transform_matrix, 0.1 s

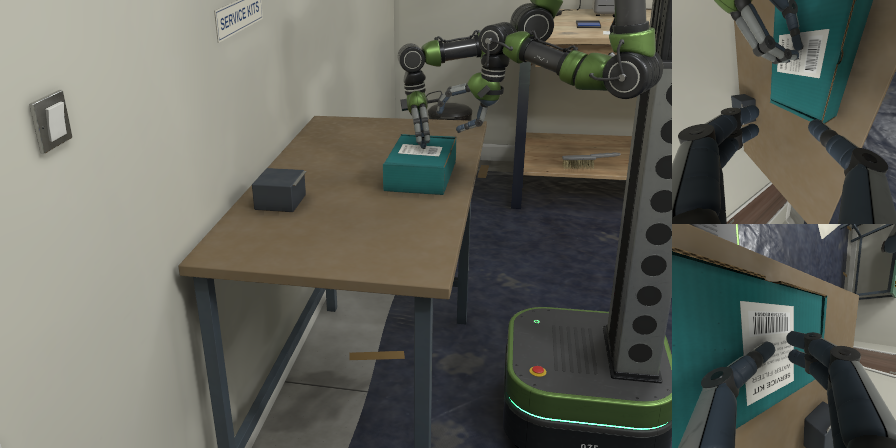R 508 -4 907, -23 66 -72, -8 72 68, 13, tips 0 -19 147, 12 11 146, -12 12 146. L 421 86 1002, 71 -3 -70, -70 3 -71, 54, tips 0 36 146, 12 -35 147, -12 -35 147. Base. Camera 269 1985 1596, 22 -88 -43, -97 -22 -4
right matrix: -0.970 -0.077 -0.229 0.508 -0.212 0.725 0.655 -0.004 0.116 0.685 -0.720 0.907; gripper: 0.013; thumb: 0.000 -0.019 0.147; index: 0.012 0.011 0.146; middle: -0.012 0.012 0.146
left matrix: -0.045 -0.703 0.710 0.421 -0.999 0.028 -0.035 0.086 0.004 -0.711 -0.703 1.002; gripper: 0.054; thumb: 0.000 0.036 0.146; index: 0.012 -0.035 0.147; middle: -0.012 -0.035 0.147
base: 0.000 0.000 0.000

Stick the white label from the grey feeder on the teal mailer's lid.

right matrix: -0.969 -0.076 -0.233 0.493 -0.214 0.724 0.656 -0.004 0.119 0.686 -0.718 0.890; gripper: 0.015; thumb: 0.000 -0.020 0.147; index: 0.012 0.012 0.147
left matrix: -0.044 -0.702 0.710 0.421 -0.999 0.028 -0.035 0.086 0.004 -0.711 -0.703 1.002; gripper: 0.055; thumb: 0.000 0.037 0.146; index: 0.012 -0.036 0.147; middle: -0.012 -0.036 0.147
